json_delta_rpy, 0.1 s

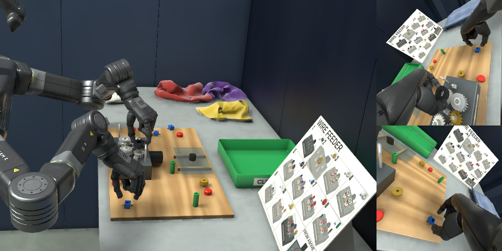R 449 -227 56, 0 0 -100, 98 -21 -1, 16, tips 15 25 124, 15 69 125, 6 44 74, -10 40 66, -21 39 60. L 499 -1 110, 0 0 -100, -73 68 0, 20, tips 15 -23 124, 15 -70 125, 7 -45 62, -10 -42 56, -22 -42 51. Base. Camera 340 -1445 762, 19 91 -38, 98 -18 8

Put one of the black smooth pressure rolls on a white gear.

{"left": {"position": {"x": 0.3, "y": 0.7, "z": 0.3}, "rotation": {"roll": 0.0, "pitch": 0.5, "yaw": 0.0}, "grip": 0.05}}
